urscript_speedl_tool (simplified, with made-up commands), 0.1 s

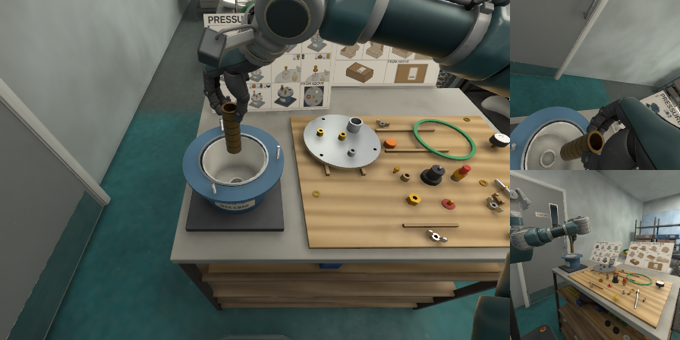R -47 273 353, 1 100 1, -74 0 67, 24, tips 15 26 124, 24 64 125, 6 65 125, -10 43 56, -22 42 51. Base. Head 0 52. Camera 540, 0 79 62, 100 0 0

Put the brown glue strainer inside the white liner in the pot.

speedl(in_tool([0.008, 0.006, 0.124, 0.03, 0.01, -0.09]), a=5)
rq_move(231)
set_thumb([0.002, -0.020, 0.010])
set_index([0.009, 0.010, -0.001])
set_middle([-0.001, 0.009, 0.000])
set_ring([0.000, 0.000, 0.000])
set_little([0.000, 0.000, 0.000])
set_base([0.000, 0.000, 0.00])
set_head([0.00, 0.00])
